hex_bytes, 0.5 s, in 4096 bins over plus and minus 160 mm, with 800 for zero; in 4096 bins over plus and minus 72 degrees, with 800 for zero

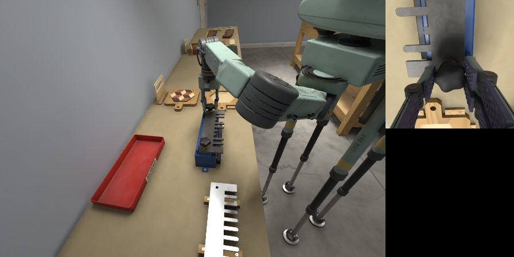R 44 431 663, 0 100 0, -98 0 20, 36. Base. Camera 565, -5 65 76, 100 8 0

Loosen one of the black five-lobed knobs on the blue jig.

8008008008008007FA9B2800800800
